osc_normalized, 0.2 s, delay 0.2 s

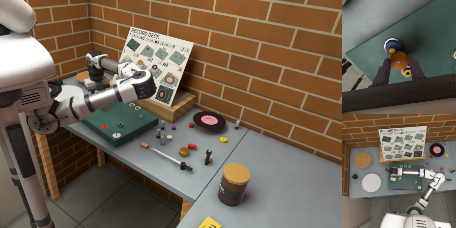R 548 206 85, 1 1 -100, 99 -16 1, 38. Base. Camera 35 -829 719, 60 60 -52, 74 -67 8

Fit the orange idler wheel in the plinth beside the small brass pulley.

[0.000, 0.000, 0.002, 0.000, 0.000, 0.000, 0.03, 0.000, 0.000, 0.000]
